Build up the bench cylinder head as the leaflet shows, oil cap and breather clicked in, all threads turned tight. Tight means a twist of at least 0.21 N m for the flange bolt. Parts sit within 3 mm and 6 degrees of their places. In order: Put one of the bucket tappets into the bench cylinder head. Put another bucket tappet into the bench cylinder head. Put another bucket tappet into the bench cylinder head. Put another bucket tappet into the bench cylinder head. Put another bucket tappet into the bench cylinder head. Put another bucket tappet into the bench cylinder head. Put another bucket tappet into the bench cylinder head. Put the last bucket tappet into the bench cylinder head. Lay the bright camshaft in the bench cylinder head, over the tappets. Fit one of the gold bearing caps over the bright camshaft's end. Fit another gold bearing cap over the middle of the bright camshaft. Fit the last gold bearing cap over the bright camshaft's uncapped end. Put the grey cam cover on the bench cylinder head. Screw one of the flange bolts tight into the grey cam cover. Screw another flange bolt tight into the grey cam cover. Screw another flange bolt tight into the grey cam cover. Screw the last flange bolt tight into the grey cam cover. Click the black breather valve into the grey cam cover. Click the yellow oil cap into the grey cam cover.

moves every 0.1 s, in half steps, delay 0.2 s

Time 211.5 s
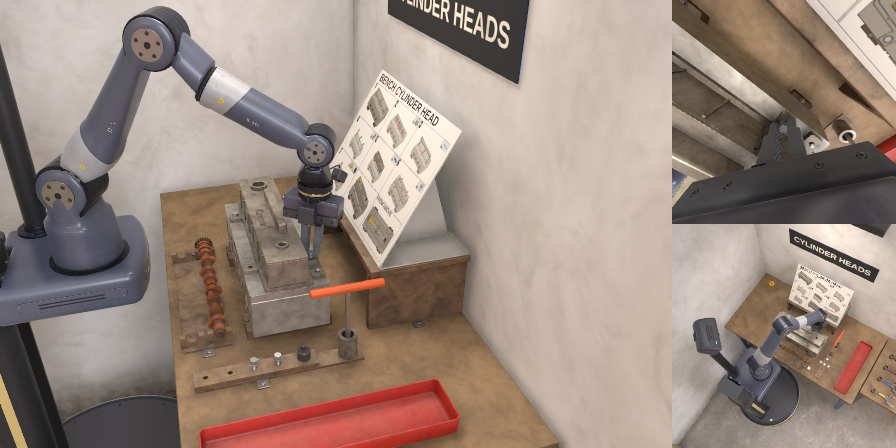C530 R486670517491600497586506450011e422563527

R498500499490612497500
R498500499490612497500
R498500499490612497500
R498500499490610497500
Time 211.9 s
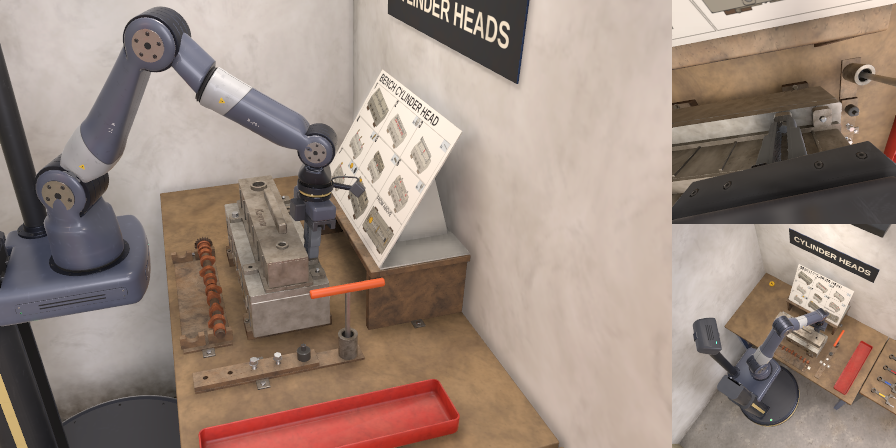C530 R486671517491600498520499402011e422564526

R498500499488612496500
R498500499487612498500
R498500499487614498500
R498500499487612498500
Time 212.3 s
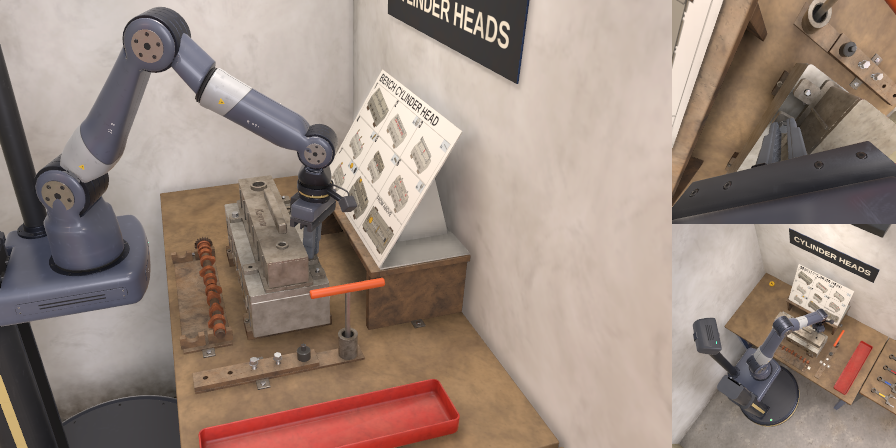C530 R486671517491600499441494420011e422564526

R498500499487612498500
R498500499487612498500
R498500499488610501500
R497500501488610501500
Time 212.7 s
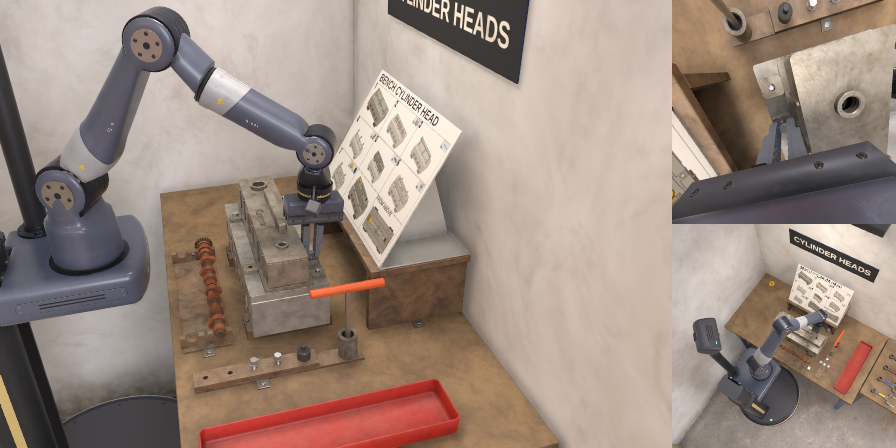C530 R486671517492600498401492492012e422563526

R498500499489612499500
R498500499489612499500
R498500499490610497500
R498500499490610497500
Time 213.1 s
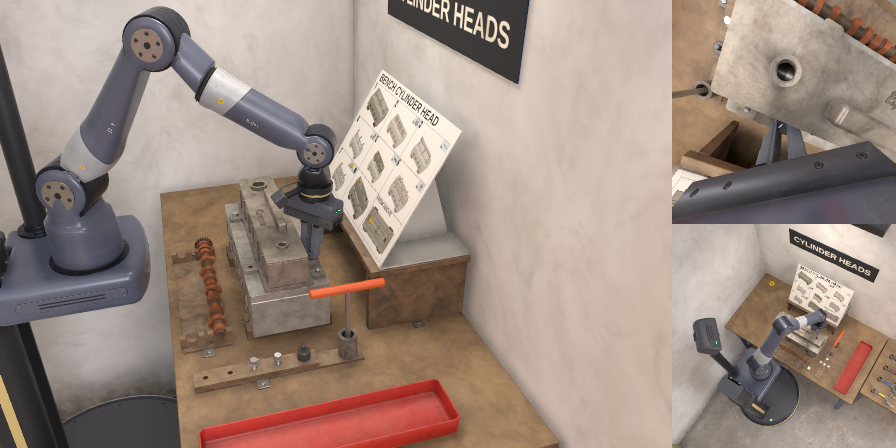C530 R486671517491600498428495569011e422564526

R498500499490604497500
R498500499494566499500
R498500499496524498500
hold
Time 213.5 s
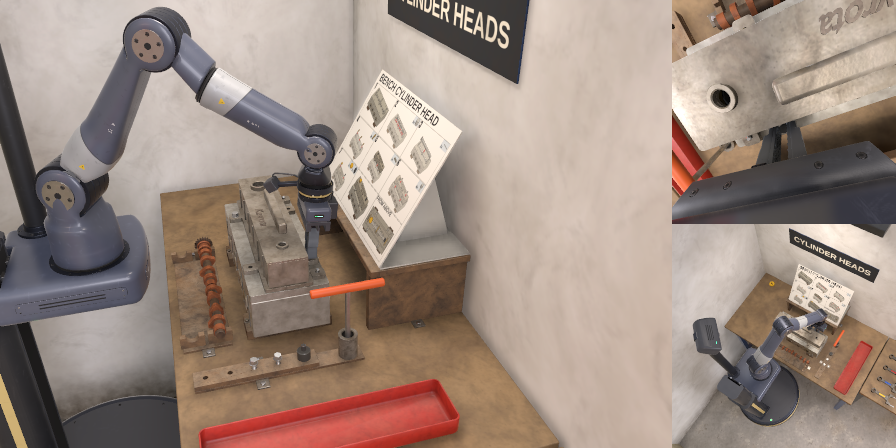C530 R486671517491600498488501599011e422564526

hold
R498500499498500499510
R498500499498500499507
hold
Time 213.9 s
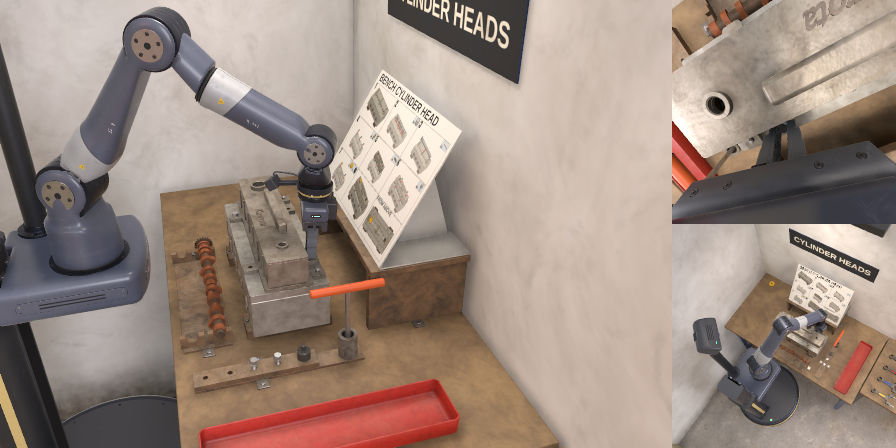C530 R486671517491600498490501599016e422564526

hold
R500496500502492501500
R500492500504452502500
R502488501508412502500
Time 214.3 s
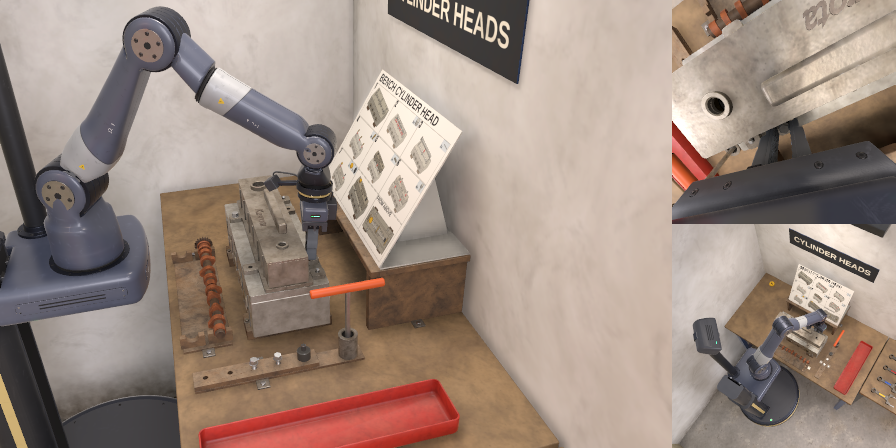C530 R486671517491600498487501599018e422564526

R504488502510394503500
R504490500510388503500
R502494501510390503500
R500498500510390503500
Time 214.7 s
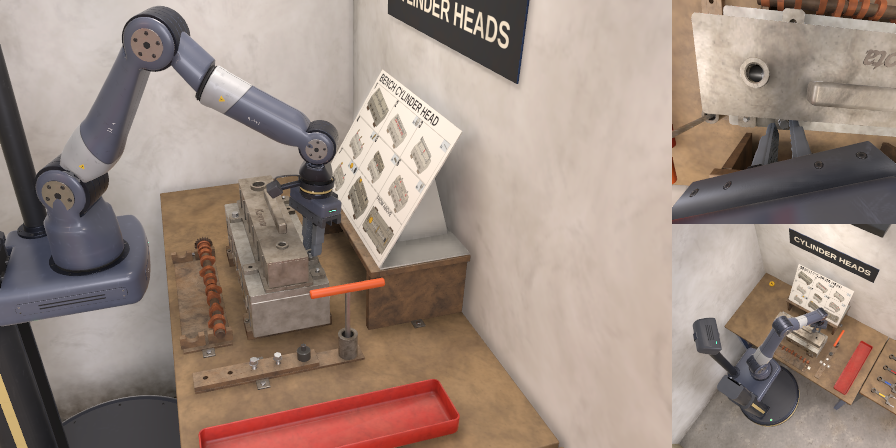C530 R487669517491600497424495564018e422563527

R498500499510388503500
R498500499510388503500
R498498499510390503500
R498498499510390503500
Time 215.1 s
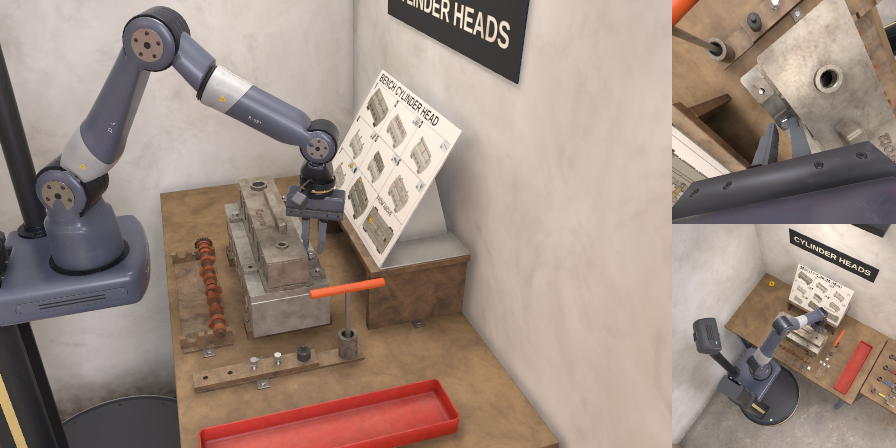C530 R487669517491600497402491485018e422563527

R498498499510390503500
R497500501510390503500
R497500501510388503500
R498498499510388503500
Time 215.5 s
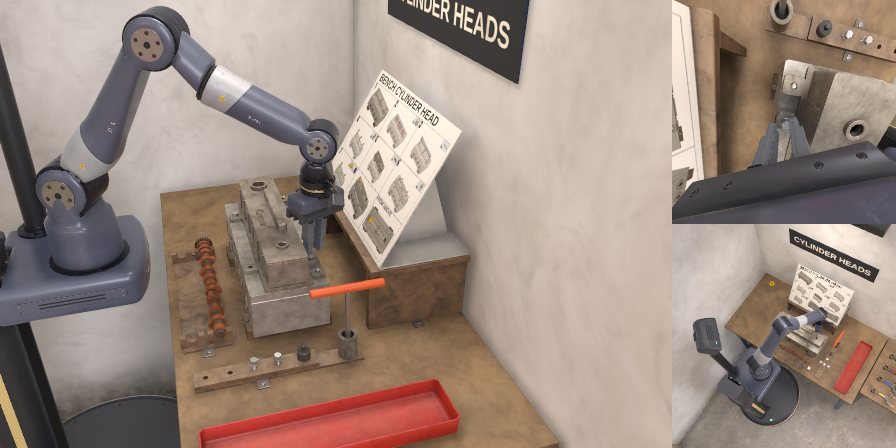C530 R487668517491600497445493417018e422563527

R498498499510390503500
R498498499510388503500
R498500499510388503500
R498500499510386503500
